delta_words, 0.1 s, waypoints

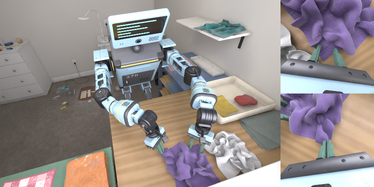R 50 697 383, 28 94 -21, -61 1 -79, 3. L 231 712 393, -15 96 -23, -82 0 57, 40. Base. Camera 1488, -5 63 78, 100 8 0

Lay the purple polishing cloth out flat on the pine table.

R right 1 tipaway 0 open 3 L down 4 tipaway 0 close 4 B500500500
